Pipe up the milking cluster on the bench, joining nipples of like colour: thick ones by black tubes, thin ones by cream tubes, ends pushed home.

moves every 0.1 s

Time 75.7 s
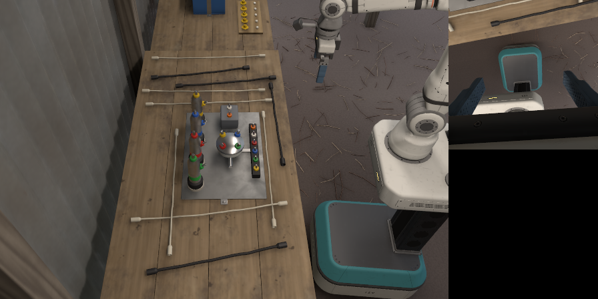C551 R576710506500600500508500600110e665639485

hold
B500500497
B500500488
B500500473
R500500501 B500500457
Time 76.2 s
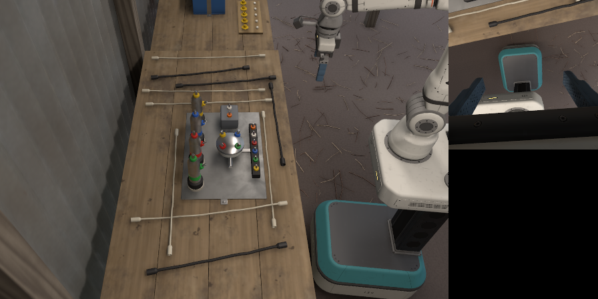C551 R576710509500600500510500599110e665639485

B500500441
B500500428
B500500415
R500500501 B499499404
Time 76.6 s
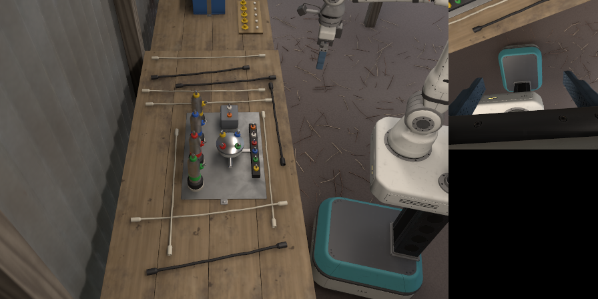C551 R581710524500600500525500597110e666639487

B499499396
B500498390
R501500501500501500500 B501498387
B501498387
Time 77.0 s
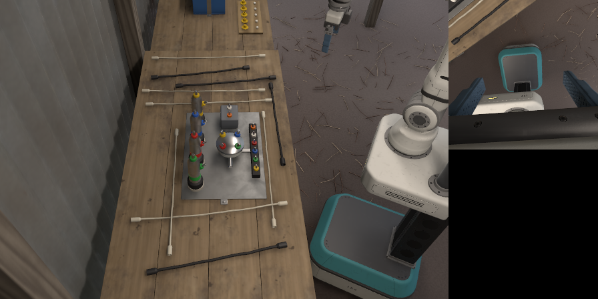C551 R593710545500600500546501589110e667639490

R500500500 B500498393
B500497400
B500496411
B499497424
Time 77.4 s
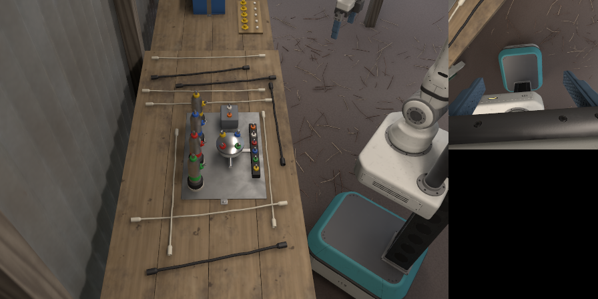C551 R606710561500600499563501578110e668639493

B500496437
R499500500 B500495454
R499501501500499500500
B502495489
